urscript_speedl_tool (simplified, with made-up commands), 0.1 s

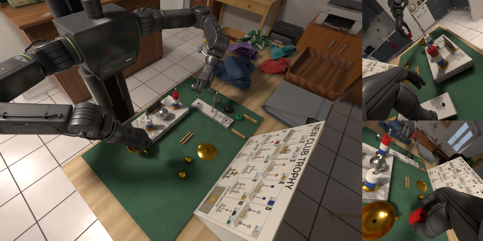R -128 507 278, 0 100 -1, 98 0 20, 22, tips 13 21 104, 20 57 105, 5 56 105, -9 35 47, -18 35 43. L 113 532 609, -2 100 0, 45 1 89, 54, tips 12 -6 104, 20 -72 106, 5 -72 105, -9 -34 56, -18 -33 50. Base. Camera 657, 2 79 61, 100 -3 0

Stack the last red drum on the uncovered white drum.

right: speedl(in_tool([0.201, 0.087, -0.088, -0.05, 0.02, -0.59]), a=5)
right: rq_move(230)
right: set_thumb([0.000, 0.000, 0.000])
right: set_index([0.000, 0.000, 0.000])
right: set_middle([0.000, 0.000, 0.000])
right: set_ring([0.000, 0.000, 0.000])
right: set_little([0.000, 0.000, 0.000])
left: speedl(in_tool([-0.030, 0.193, 0.110, 0.00, 0.00, 0.00]), a=5)
left: rq_move(82)
left: set_thumb([0.000, 0.000, 0.000])
left: set_index([0.000, 0.000, 0.000])
left: set_middle([0.000, 0.000, 0.000])
left: set_ring([0.000, 0.000, 0.000])
left: set_little([0.000, 0.000, 0.000])
set_base([0.000, 0.000, 0.00])
